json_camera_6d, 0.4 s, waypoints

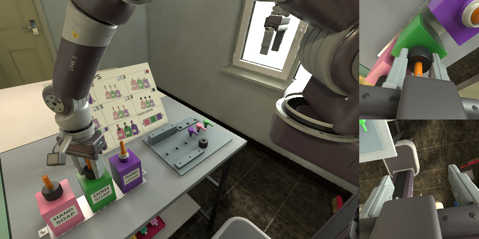R 372 -288 747, -4 83 56, 73 -35 58, 94. L -238 138 492, -5 83 55, 97 16 -16, 38. Base. Camera 519, 5 -83 -55
{"right": {"position": [0.372, -0.288, 0.747], "rotation": [-0.681, -0.431, 0.592, 0.731, -0.354, 0.584], "gripper": 0.094}, "left": {"position": [-0.238, 0.138, 0.492], "rotation": [0.218, -0.528, 0.820, 0.975, 0.158, -0.157], "gripper": 0.038}, "base": [0.000, 0.000, 0.000]}

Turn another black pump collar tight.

{"right": {"position": [0.372, -0.288, 0.748], "rotation": [-0.681, -0.430, 0.592, 0.730, -0.351, 0.586], "gripper": 0.094}, "left": {"position": [-0.240, 0.137, 0.493], "rotation": [0.870, -0.236, 0.432, 0.490, 0.500, -0.714], "gripper": 0.034}, "base": [0.000, 0.000, 0.000]}
